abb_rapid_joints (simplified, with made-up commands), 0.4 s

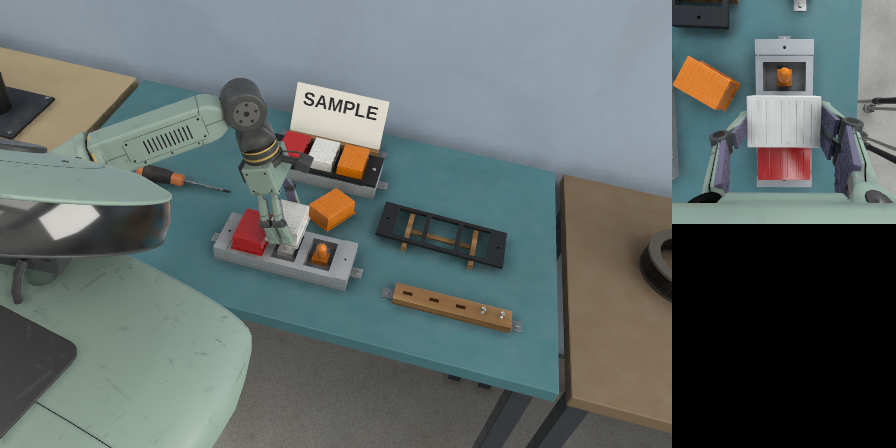R joints -70 96 69 113 65 90 31, 659 16 99, 7 -33 -94, -98 -20 0, 79. Torso joints 609. Base. Camera -64 -344 894, 67 25 -70, 43 -90 10
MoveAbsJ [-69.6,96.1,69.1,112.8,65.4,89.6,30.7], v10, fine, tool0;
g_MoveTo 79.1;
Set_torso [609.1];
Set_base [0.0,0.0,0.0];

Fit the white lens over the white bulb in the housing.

MoveAbsJ [-69.2,95.6,73.1,114.7,69.0,88.6,29.6], v100, fine, tool0;
g_MoveTo 74.5;
Set_base [-0.1,-0.2,0.0];
